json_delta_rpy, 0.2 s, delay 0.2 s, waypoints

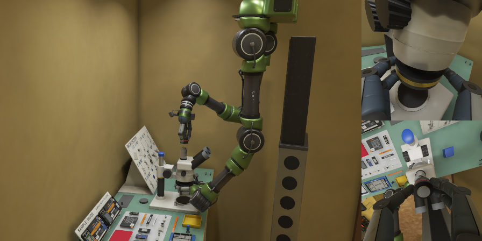R 381 73 1117, 2 0 -100, -2 -100 0, 28, tips 0 -22 144, 12 24 147, -12 24 146. L 363 77 884, 77 -62 -16, -61 -79 10, 71, tips 0 46 145, 12 -52 146, -12 -32 145. Base. Camera -105 1579 1591, 31 -92 -23, -95 -32 3

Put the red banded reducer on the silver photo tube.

{"right": {"position": {"x": -1.0, "y": 5.3, "z": -11.5}, "rotation": {"roll": 0.3, "pitch": 0.1, "yaw": 0.3}, "grip": 0.11, "thumb": {"thumb_x": 0.0, "thumb_y": 23.6, "thumb_z": -10.7}, "index": {"index_x": 0.0, "index_y": -22.0, "index_z": -8.2}, "middle": {"middle_x": 0.0, "middle_y": -20.5, "middle_z": -6.6}}, "left": {"position": {"x": 0.0, "y": -0.5, "z": 0.7}, "rotation": {"roll": 0.1, "pitch": 0.2, "yaw": -0.2}, "grip": 0.44, "thumb": {"thumb_x": 0.0, "thumb_y": -13.7, "thumb_z": -0.5}, "index": {"index_x": 0.0, "index_y": 23.2, "index_z": -1.0}, "middle": {"middle_x": 0.0, "middle_y": 1.7, "middle_z": 0.2}}, "base": {"forward": 0.7, "left": -0.3, "turn_left": 0.0}}
